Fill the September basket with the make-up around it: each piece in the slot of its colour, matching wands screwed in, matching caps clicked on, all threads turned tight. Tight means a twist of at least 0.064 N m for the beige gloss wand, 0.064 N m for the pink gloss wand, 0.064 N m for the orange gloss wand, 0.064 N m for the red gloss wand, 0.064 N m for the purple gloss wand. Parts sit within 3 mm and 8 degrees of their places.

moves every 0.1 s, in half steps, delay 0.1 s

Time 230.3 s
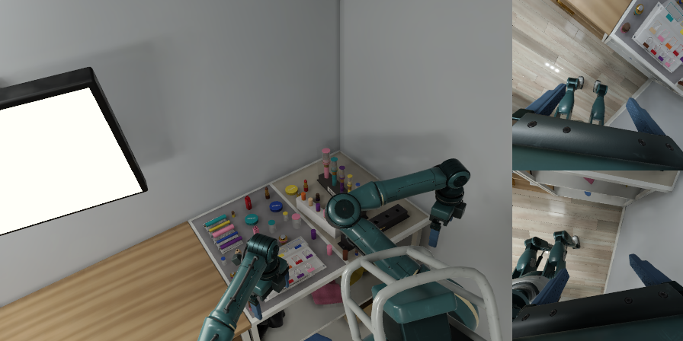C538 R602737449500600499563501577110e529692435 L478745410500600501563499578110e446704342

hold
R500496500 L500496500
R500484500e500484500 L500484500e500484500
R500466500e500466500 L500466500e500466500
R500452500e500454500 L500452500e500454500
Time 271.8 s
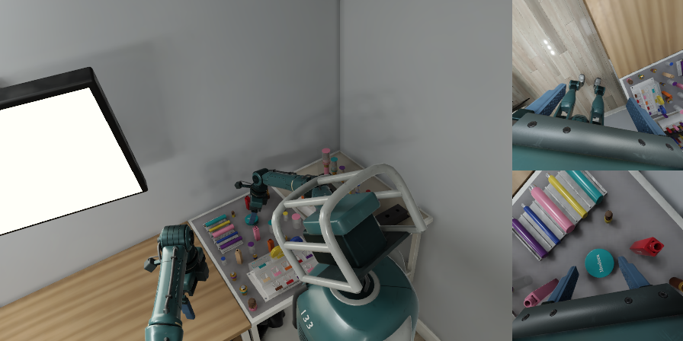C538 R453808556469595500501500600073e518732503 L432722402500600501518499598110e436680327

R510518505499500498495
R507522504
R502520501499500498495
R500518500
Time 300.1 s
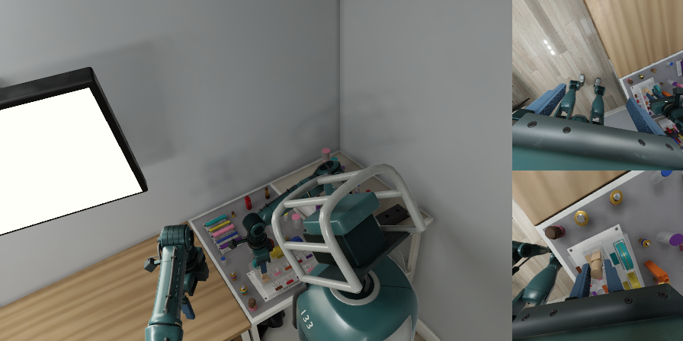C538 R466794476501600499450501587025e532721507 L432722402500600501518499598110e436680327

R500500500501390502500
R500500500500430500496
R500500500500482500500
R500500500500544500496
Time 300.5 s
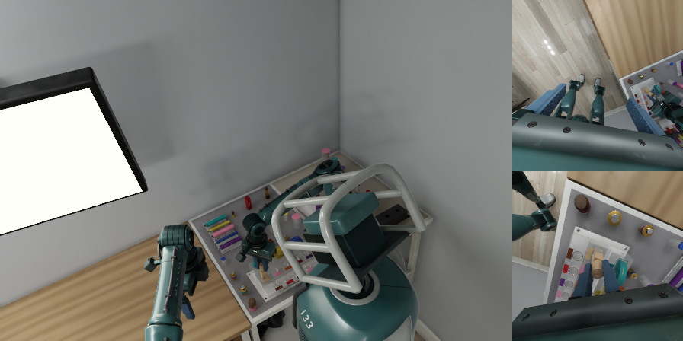C538 R466794476501600500409501541019e531720507 L432722402500600501518499598110e436680327

R500500500499590498500
R500500500499612498500
R500500500499616498500
R500500500499616498500
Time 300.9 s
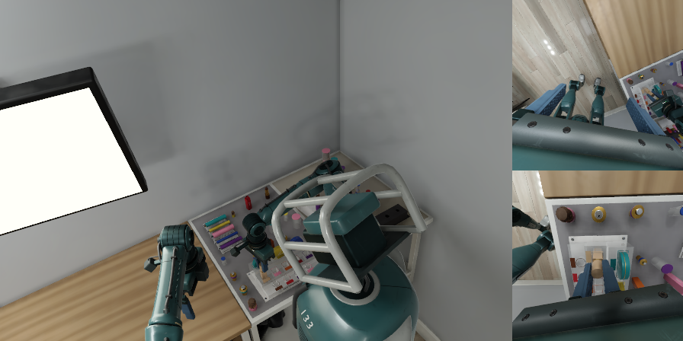C538 R466794476501600499451501587018e531721507 L432722402500600501518499598110e436680327

R500500500500616500500
R500500500500616500500
R500500500499618498500
R498500501499618498500
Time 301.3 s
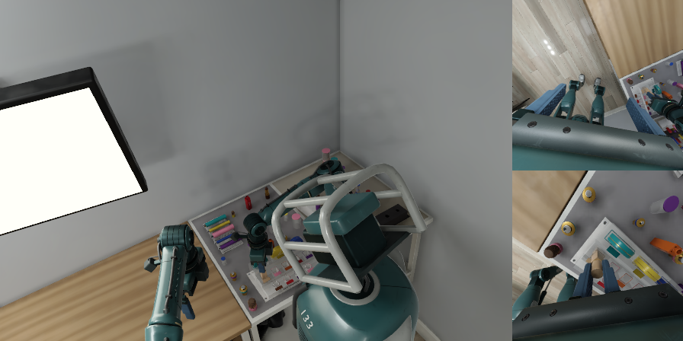C538 R466794476500600499533501594018e532721507 L432722402500600501518499598110e436680327

R498500501500616500500
R498500501502616499500e498498501
R499500502502618499500
R499500502499618498500
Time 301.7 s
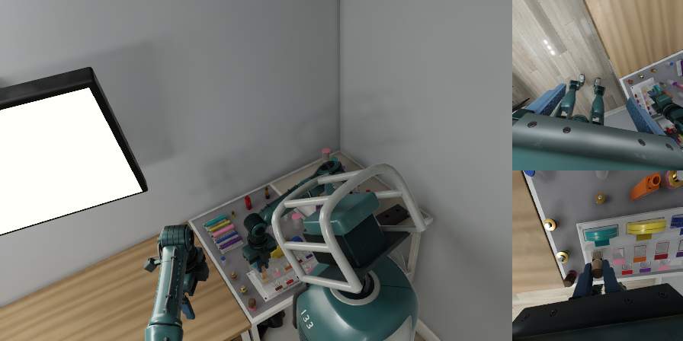C538 R466794476499600500593501538019e532721507 L432722402500600501518499598110e436680327

R500500500498618499500
R499500498500618500500
R500500500500610500500
R500500500500570500500
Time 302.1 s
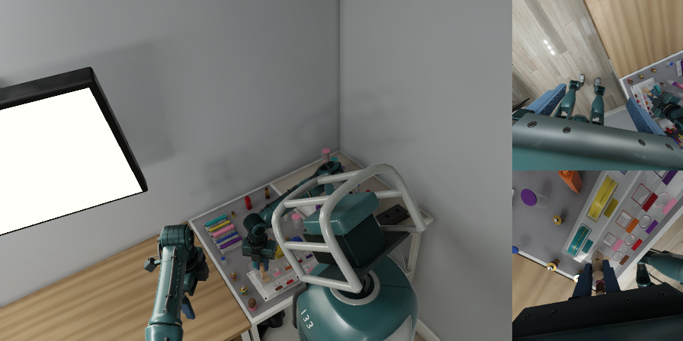C538 R466794476500600500594500465019e532722507 L432722402500600501518499598110e436680327

R498500501500528500500
hold
hold
R498500499501486502500
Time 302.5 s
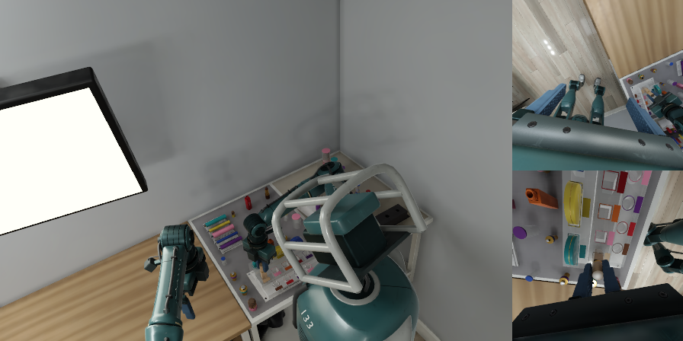C538 R466794476500600500578501437018e532722506 L432722402500600501518499598110e436680327

R498500501501474502500
R498500501500480500500
R500500500500492500510
R499500498500498500508
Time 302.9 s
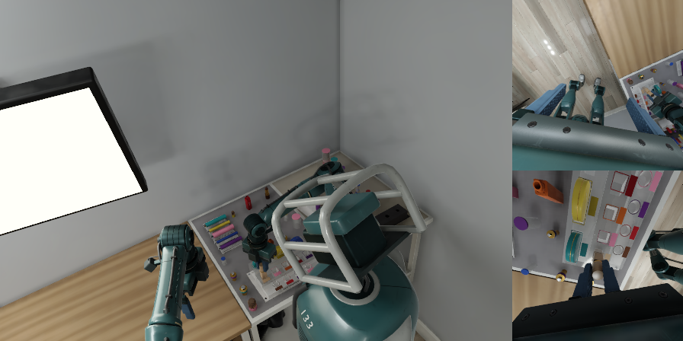C538 R466794476500600501585501447018e532722506 L432722402500600501518499598110e436680327

hold
hold
hold
hold
R501472502
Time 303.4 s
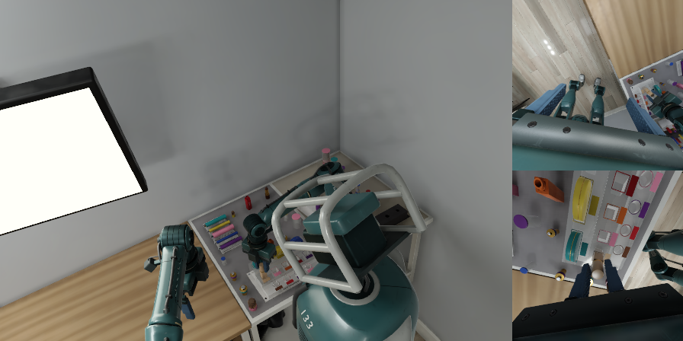C538 R466794476499600501585501448026e532722506 L432722402500600501518499598110e436680327

R503440503
R512418513501492502500
R529420527500480500507
R554452555500460500500
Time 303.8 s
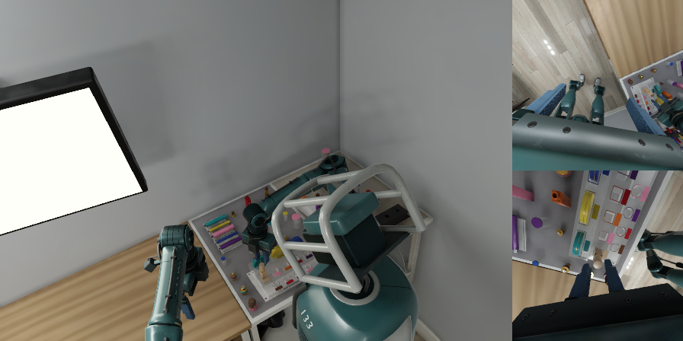C538 R469779479499600501589501453027e537712508 L432722402500600501518499598110e436680327

R576490577500444500500
R588510590500436500500e576376475
R591514593500434500500e561398467
R591514593501432502500e554422465
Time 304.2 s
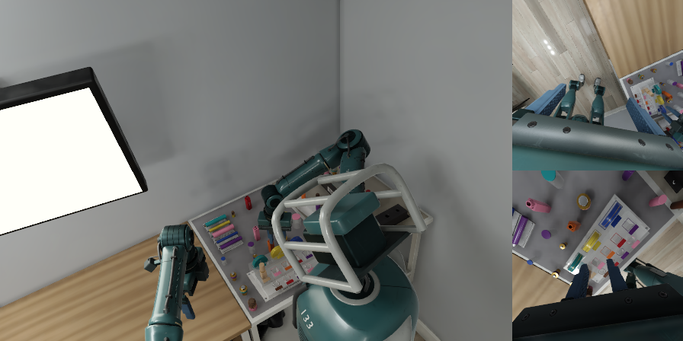C538 R486779496499600500600501495033e551687503 L432722402500600501518499598110e436680327

R594514595500432500500e542438466
R591514593500432500500e536458472
R593514593502432499500e531476478
R591514593502432499500
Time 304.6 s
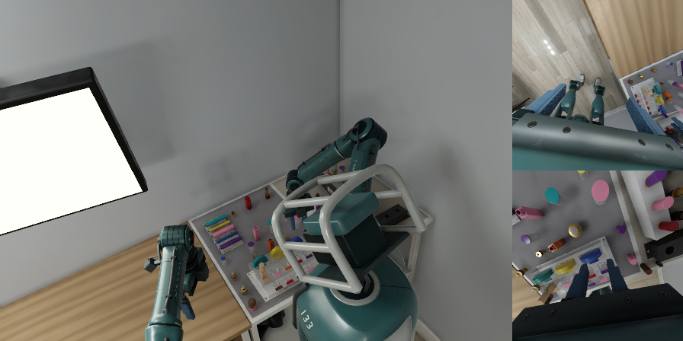C538 R506782515499600499590501543033e560678497 L432722402500600501518499598110e436680327

R591516593502432499500
R590516590502432499500
R584518585502436499500
R561524563502452499500
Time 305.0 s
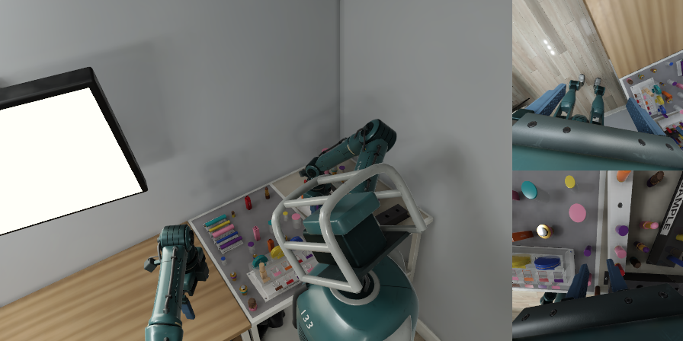C538 R526786534499600499561501579033e565680495 L432722402500600501518499598110e436680327

R533528534502472499500
R512520513
R503508503500496500500
hold
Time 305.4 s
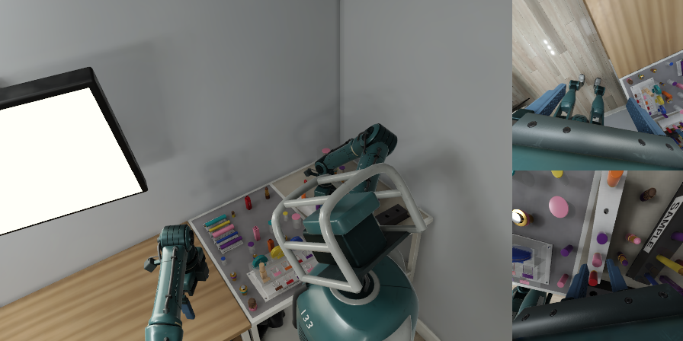C538 R531790539499600500551501586033e565684496 L432722402500600501518499598110e436680327

hold
hold
R498504501501500498500
R498512499501500498496
R498528499
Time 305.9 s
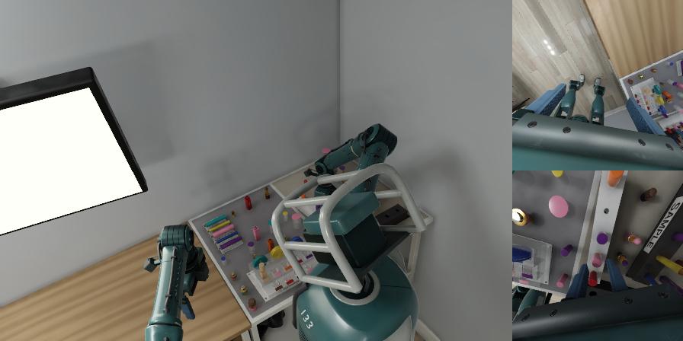C538 R530791539500600500550500586033e564684497 L432722402500600501518499598110e436680327

R500538500502500499496
R501534502
R502522499500500500496
R500510500
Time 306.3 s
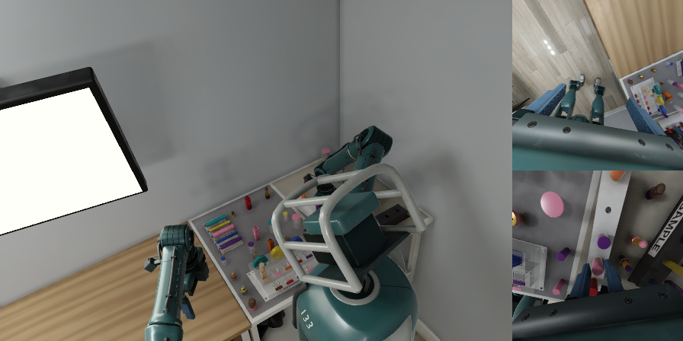C538 R530797539500600501550499586022e562687499 L432722402500600501518499598110e436680327

R500502500500500500496
R500500500
R500500500500500500496
R500496500
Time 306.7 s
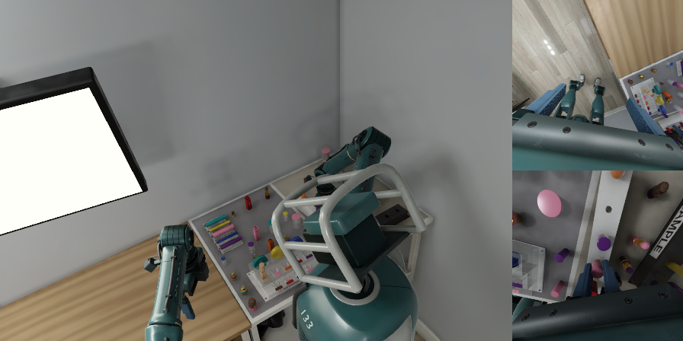C538 R530798539500600501550499586018e562688499 L432722402500600501518499598110e436680327

R500472500
R500442500
R498412499500498500500
R489398497500490500500
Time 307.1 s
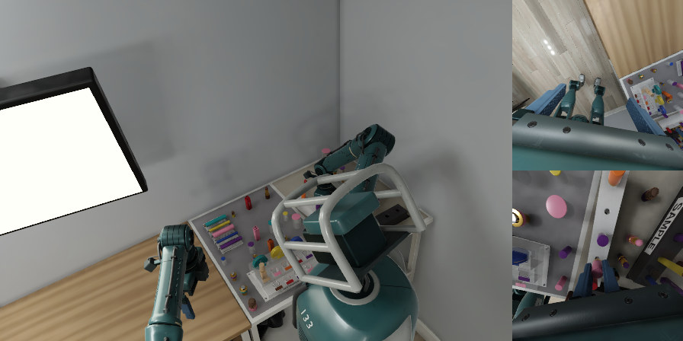C538 R530787539500600501550499587018e566682495 L432722402500600501518499598110e436680327

R460420493498462501500
R428454491498432501500
R402484488500410500500
R391498485500398500500
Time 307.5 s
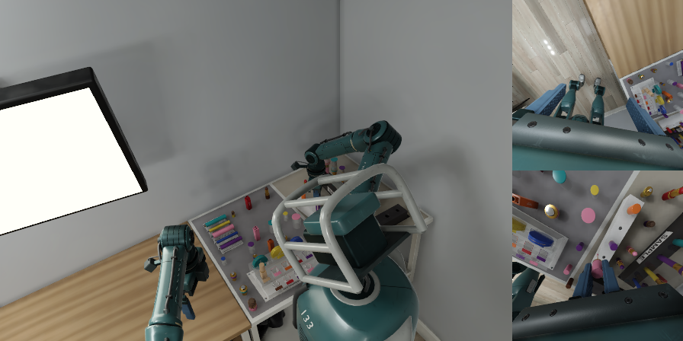C538 R517775537500600501508499600018e565681495 L432722402500600501518499598110e436680327

R388502484500394500500
R391502485500394500500
R389502486501394502500
R390502483501396502500
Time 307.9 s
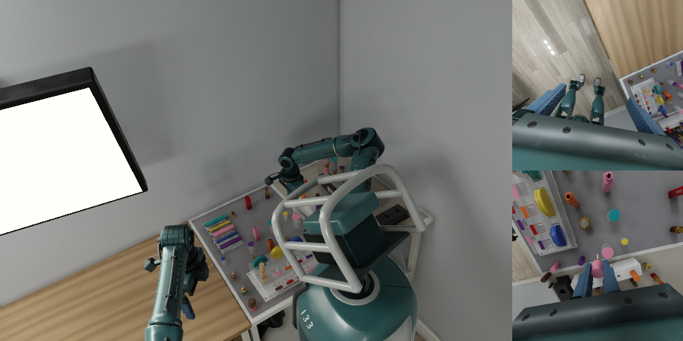C538 R493775534500600500435500576018e555692503 L432722402500600501518499598110e436680327

R390502483501394502500
R391502485500394500500
R391504485500396500500
R398508487501404502500
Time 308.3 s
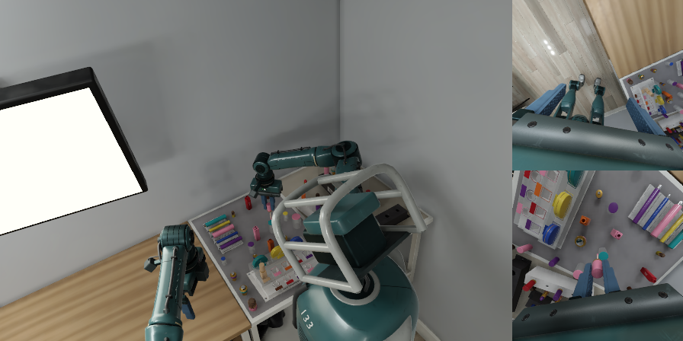C538 R470776531501600500400501510018e539708508 L432722402500600501518499598110e436680327

R428518491501430502500
R463524495501460502500
R485516498501484502500
R496506499500496500500
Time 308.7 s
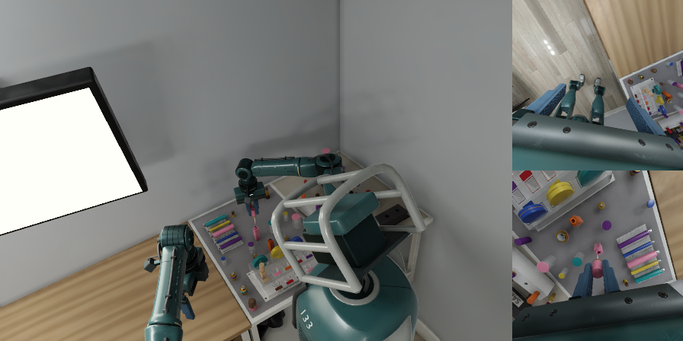C538 R459780530500600500403500475018e530715508 L432722402500600501518499598110e436680327

hold
R500500500500500500500
hold
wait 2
R501504502
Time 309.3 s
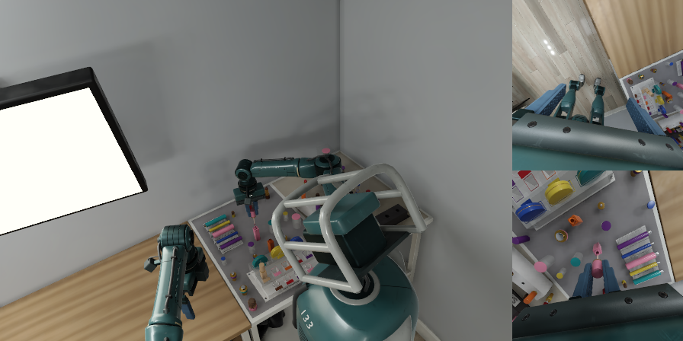C538 R459780530500600500403500474018e530715508 L432722402500600501518499598110e436680327

R501510502502500499500
R500516500
R500522500
R502536499
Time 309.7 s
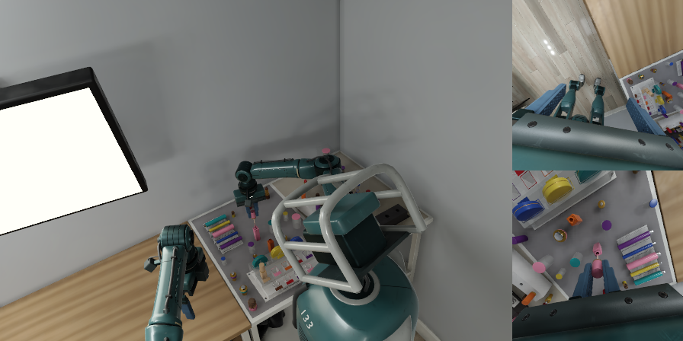C538 R459783530501600501403501474018e529716508 L432722402500600501518499598110e436680327

R500548500
R500550500
R500542500
R500524500
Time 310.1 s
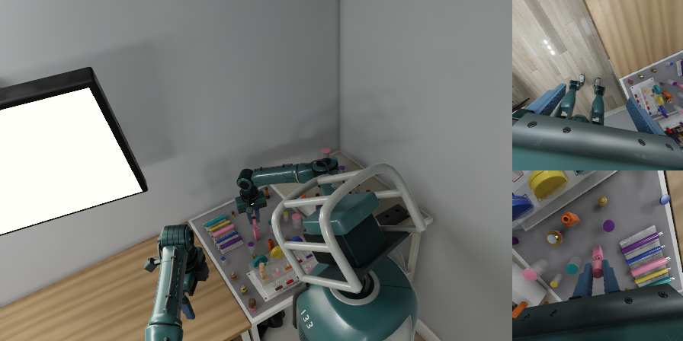C538 R459792530501600500403501474018e528719507 L432722402500600501518499598110e436680327

hold
hold
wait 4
R500502500
R500504500
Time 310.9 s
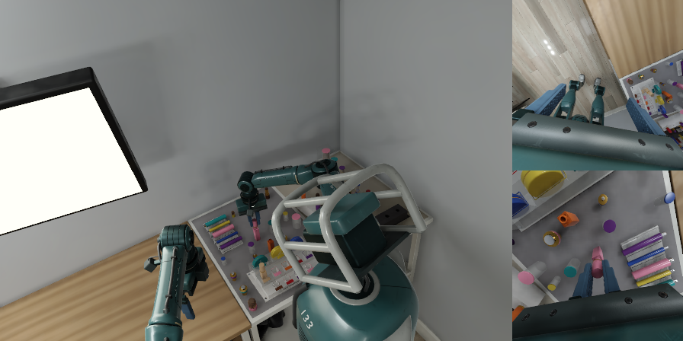C538 R459793530500600501403501474018e527720507 L432722402500600501518499598110e436680327

R499506498
R499506498
R500508500
R501510502
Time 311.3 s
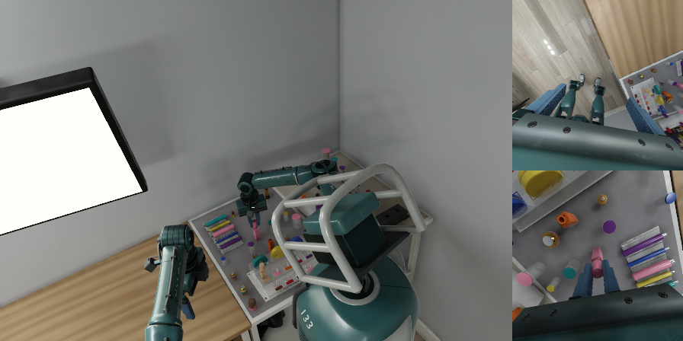C538 R459795530500600501403501474018e527720507 L432722402500600501518499598110e436680327

hold
hold
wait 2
R500506500500550500500e498496501
R500508500500598500500
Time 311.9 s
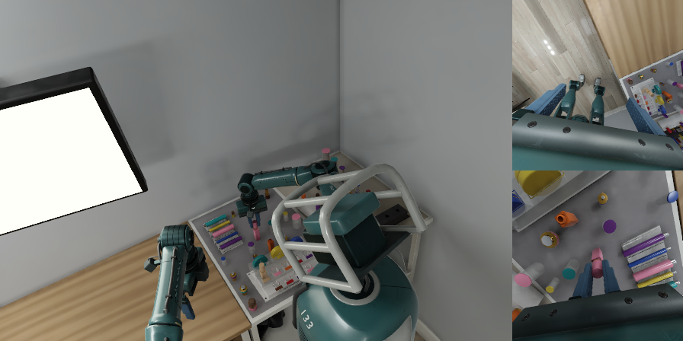C538 R459796530500600501403500478018e527720507 L432722402500600501518499598110e436680327

R500508500500620500500
R500508500499622498500
R500508500499624498500
R500508500500622500500
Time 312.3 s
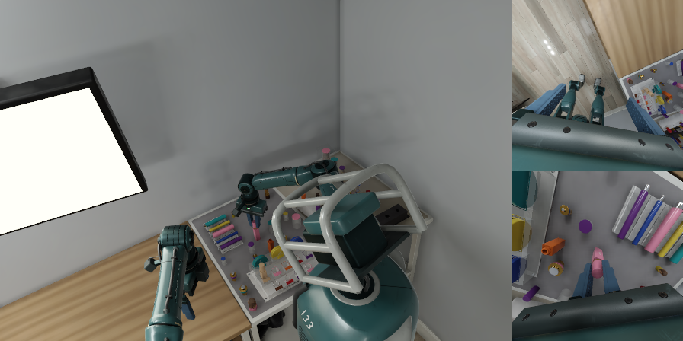C538 R459796530501600501419500559018e527720507 L432722402500600501518499598110e436680327

R500508500502622499500
R500508500500622500500
R500508500500624500500
R501508502500624500500e496498501
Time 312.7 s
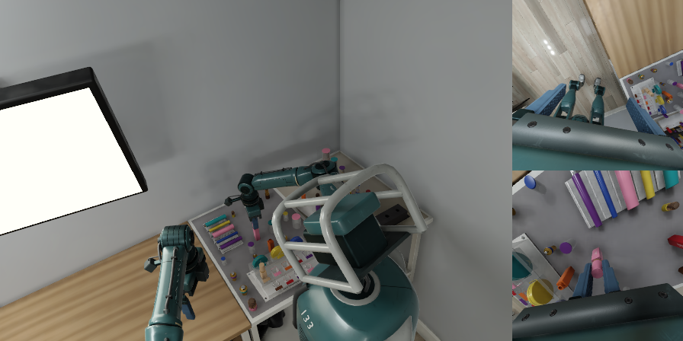C538 R459796530500600501495499600018e527721507 L432722402500600501518499598110e436680327

R501508502499622498500
R501508502500622500500
R500508500500622500500
R501508502500622500500
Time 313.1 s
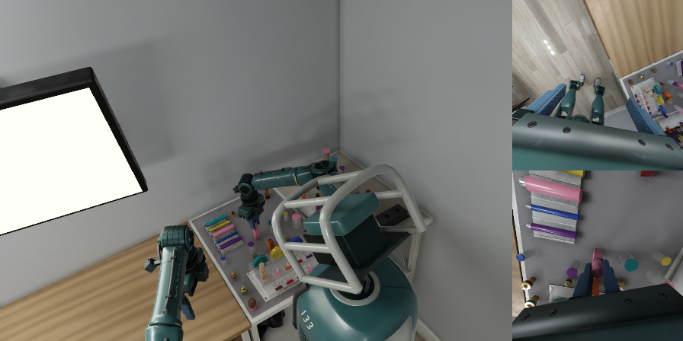C538 R459796530500600501574499567018e527720507 L432722402500600501518499598110e436680327

R501508502499624498500
R502508501499624498500
R502508499502622499500
R502508499502622499500
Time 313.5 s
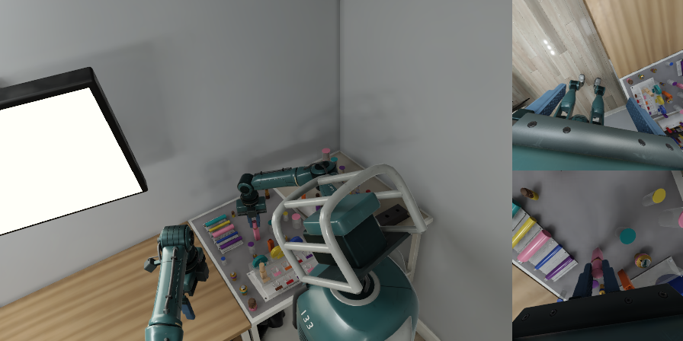C538 R459796530501600501599500484018e527721507 L432722402500600501518499598110e436680327

R502508501499622498500
R502508499499624498500e496500499
R502508499500622500500e498498501
R502508499500614500500e500500500
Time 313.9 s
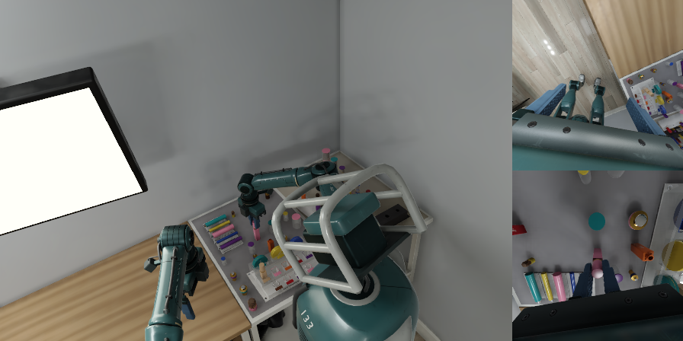C538 R459796530501600501550501413018e527721507 L432722402500600501518499598110e436680327

R502508499499574498500e500500500
R502508499499530498500
hold
hold
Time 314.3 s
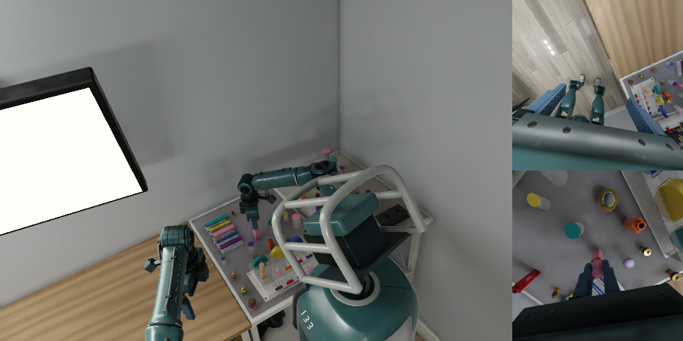C538 R459796530501600501508501400018e527721507 L432722402500600501518499598110e436681327

R505486490500484500500
R509464481500466500500
R511438467500438500500
R515426454500412500500
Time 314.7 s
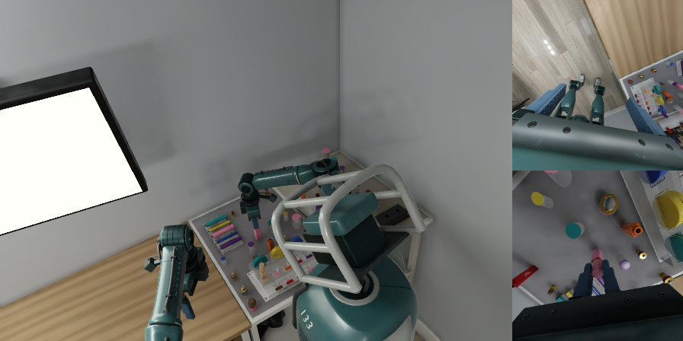C538 R460791528501600501525501403018e531717508 L432722402500600501518499598110e436681327

R518424449498400501500
R519430446498398501500
R519448446500398500500
R519466446500398500500
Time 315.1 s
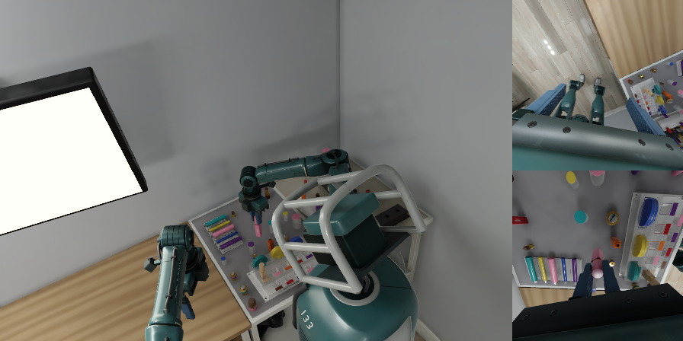C538 R464776516500600501583501445018e538709508 L432722402500600501518499598110e436681327

R519478446498398501500
R519484446498396501500
R519490446500398500500
R519492446500398500500
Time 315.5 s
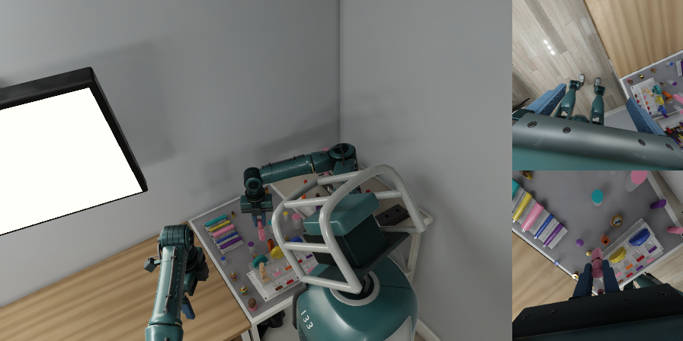C538 R468771505499600501599501517018e542704507 L432722402500600501518499598110e436681327

R519496446500398500500
R519498446500398500500
R521500445500398500500
R520506448500398500500
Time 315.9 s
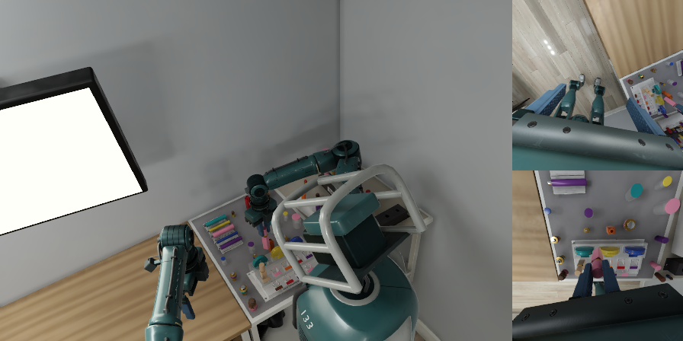C538 R472771493499600500561500579018e545702507 L432722402500600501518499598110e436681327

R520528448500400500500
R517548453500408500500
R512556465500434500500
R507550481500464500500
